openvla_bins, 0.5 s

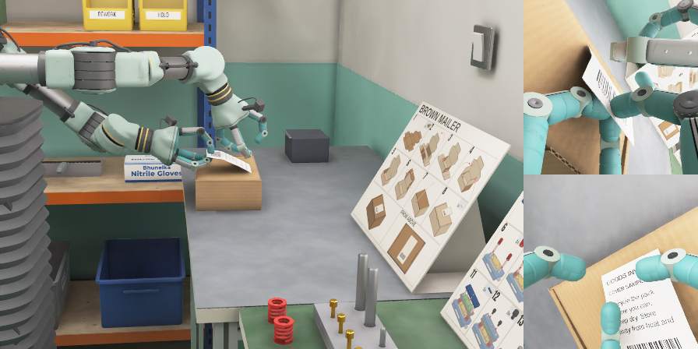R -29 -59 1757, 42 77 48, -76 59 -29, 44, tips 0 -30 132, 26 15 133, -26 15 133. L -116 -46 1754, 97 21 14, 24 -94 -25, 0, tips 0 8 132, 5 -4 133, -6 -4 132. Base. Camera 1288, 2 -96 -27

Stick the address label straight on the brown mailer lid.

128 153 137 128 128 128 81 128 128 128 128 128 128 128 128 128 125 135 129 126 123 142 0 128 128 128 128 128 128 128 128 128 128 128 128
